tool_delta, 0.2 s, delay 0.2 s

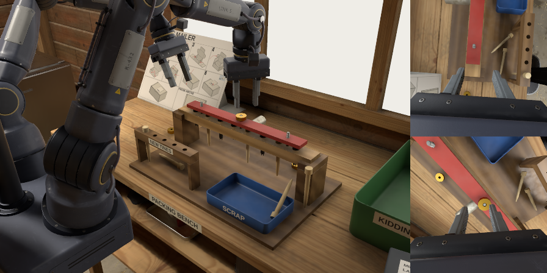R 93 437 976, 1 100 0, -98 1 -19, 39. L -90 423 1118, 31 91 -29, -69 0 -72, 52. Base. Camera 1492, -2 48 88, 100 4 0

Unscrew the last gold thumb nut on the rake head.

R496513496500499553500 L500500500 B500500500
